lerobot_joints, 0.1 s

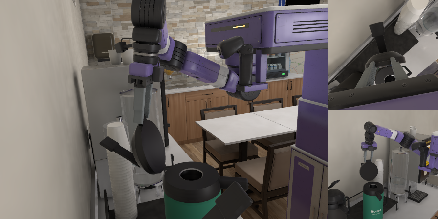R joints -4 114 -81 62 -82 110 -82, 827 328 1462, 15 -8 -99, -50 -86 0, 40. Torso joints 616. Camera 929 963 1650, -24 -93 -26, -96 27 -7
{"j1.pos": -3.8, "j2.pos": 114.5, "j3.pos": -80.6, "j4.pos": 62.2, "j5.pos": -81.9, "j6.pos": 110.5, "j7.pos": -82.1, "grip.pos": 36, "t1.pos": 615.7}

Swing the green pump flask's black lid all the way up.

{"j1.pos": -3.7, "j2.pos": 114.3, "j3.pos": -80.6, "j4.pos": 62.1, "j5.pos": -82.1, "j6.pos": 110.3, "j7.pos": -82.9, "grip.pos": 29, "t1.pos": 615.7}
